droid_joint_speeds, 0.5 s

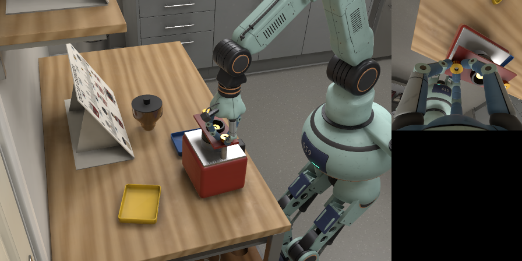R joints -7 11 108 -2 53 104, 427 54 217, 0 -1 -100, -9 -100 1, 20, tips 0 -18 146, 15 9 146, -16 8 146. Torso joints 262. Base. Camera 895 928 1002, -31 -73 -61, -92 38 2

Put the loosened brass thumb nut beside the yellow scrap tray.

[0.00, 0.00, 0.00, 0.01, 0.00, -2.24, 0.96, 0.000, 0.000, 0.000, 0.001, -0.002, 0.000, 0.000, 0.000, 0.000, 0.000, 0.000, 0.000, 0.000]
